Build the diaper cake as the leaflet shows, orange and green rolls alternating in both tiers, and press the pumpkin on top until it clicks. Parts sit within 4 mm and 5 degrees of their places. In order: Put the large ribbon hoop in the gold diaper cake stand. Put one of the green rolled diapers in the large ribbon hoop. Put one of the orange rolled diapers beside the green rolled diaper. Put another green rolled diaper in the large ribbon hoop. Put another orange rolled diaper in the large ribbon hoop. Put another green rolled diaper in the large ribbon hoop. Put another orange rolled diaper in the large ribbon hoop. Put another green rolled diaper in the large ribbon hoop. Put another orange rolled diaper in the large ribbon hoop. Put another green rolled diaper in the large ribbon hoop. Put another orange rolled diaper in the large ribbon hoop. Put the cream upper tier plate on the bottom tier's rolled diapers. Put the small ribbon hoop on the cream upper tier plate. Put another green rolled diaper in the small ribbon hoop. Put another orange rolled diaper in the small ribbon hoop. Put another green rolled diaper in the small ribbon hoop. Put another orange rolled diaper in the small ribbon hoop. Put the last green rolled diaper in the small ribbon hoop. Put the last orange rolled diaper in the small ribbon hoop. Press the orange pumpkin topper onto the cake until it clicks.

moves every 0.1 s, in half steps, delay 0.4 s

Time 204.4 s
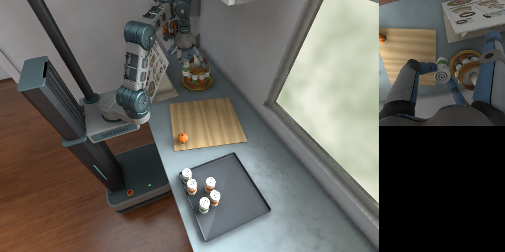C551 R494645490499600499558501582038t500472658i618500643m500530658r381500642e451588443

R516500608500502498500
R523500597502502498500e504504580
R529498584502502498500e502504567
R534496564502502498500e499502557
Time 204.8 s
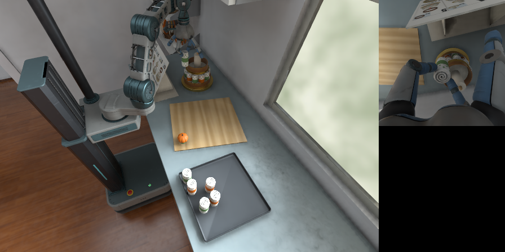C551 R493645514499600500559501580038t500472658i618500643m500530658r381500642e453589461

R535496550e498504550
R536496540502502498500e501510547
R537496534e514520541
R534498530e527530535
